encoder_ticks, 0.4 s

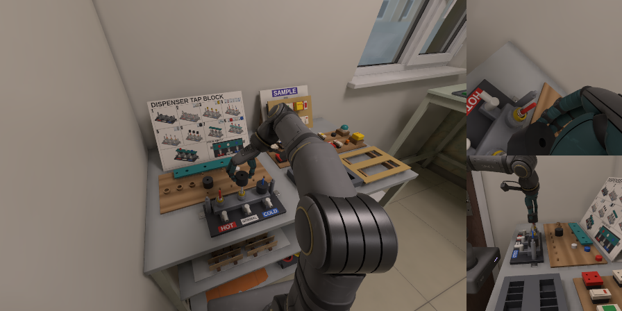R joints 4 4 -7 93 37 90 -102, 409 37 142, 1 0 -100, 3 100 0, 36, tips 13 14 105, 18 62 106, 3 62 106. Torso joints 413. Camera 24 142 538, 77 -15 -62, -20 -98 0
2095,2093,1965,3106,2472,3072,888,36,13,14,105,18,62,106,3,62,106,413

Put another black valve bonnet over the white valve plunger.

2097,2096,1965,3171,2472,3022,847,21,13,26,103,18,55,104,4,57,104,413
